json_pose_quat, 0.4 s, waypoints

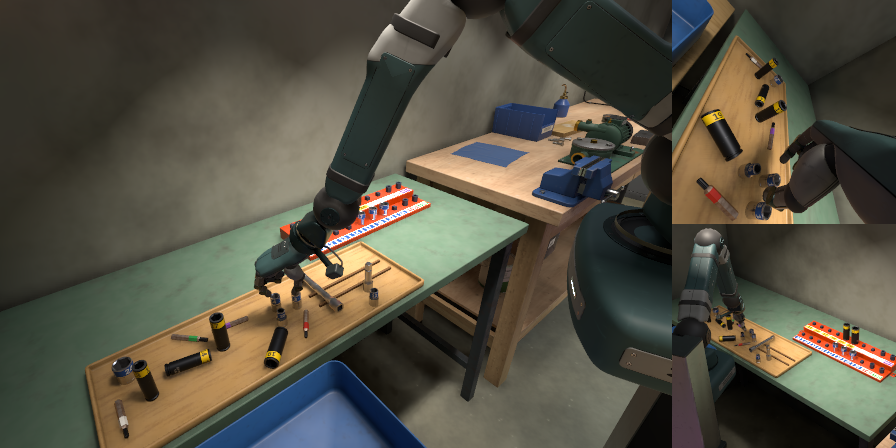R 620 125 85, 14 -23 -96, 84 54 0, 23, tips 15 20 124, 15 74 125, 6 43 74. Base. Camera 239 556 554, 44 -75 -49, -87 -49 -3
{"arm": {"position": [0.620, 0.125, 0.085], "rotation": [0.119, 0.476, 0.869, -0.066], "gripper": 0.023, "thumb": [0.015, 0.020, 0.124], "index": [0.015, 0.074, 0.125], "middle": [0.006, 0.043, 0.074]}, "base": [0.000, 0.000, 0.000]}

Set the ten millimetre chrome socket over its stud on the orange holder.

{"arm": {"position": [0.617, 0.138, 0.063], "rotation": [0.121, 0.466, 0.874, -0.067], "index": [0.015, 0.073, 0.125], "middle": [0.006, 0.044, 0.074]}}
